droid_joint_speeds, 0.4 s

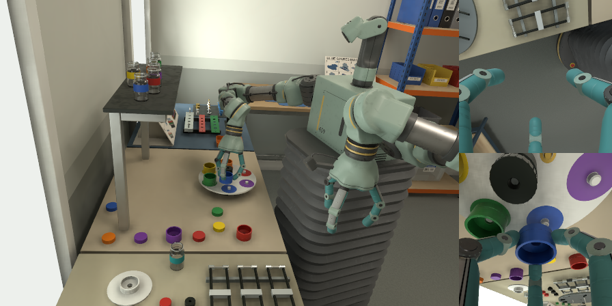R joints 66 51 -75 135 -142 96 120, 398 -151 916, 20 27 -94, -39 90 17, 43, tips 0 -29 146, 27 15 146, -25 14 145. L joints 140 75 -118 124 -112 125 -86, 332 380 1110, -1 0 -100, 0 -100 0, 85, tips 0 50 147, 44 -25 147, -44 -25 147. Torso joints 380. Base. Camera 797 849 1539, -34 -83 -44, -94 34 7

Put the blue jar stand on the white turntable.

[-0.01, -0.02, -0.03, 0.03, -0.05, 0.01, 0.02, 0.80, 0.000, 0.000, 0.000, 0.000, 0.000, 0.000, 0.000, 0.000, 0.000, 0.00, 0.00, 0.00, 0.00, 0.00, 0.00, 0.00, 0.40, 0.000, 0.000, 0.000, 0.000, 0.000, 0.000, 0.000, 0.000, 0.000, 0.000, 0.000, 0.000, 0.000]
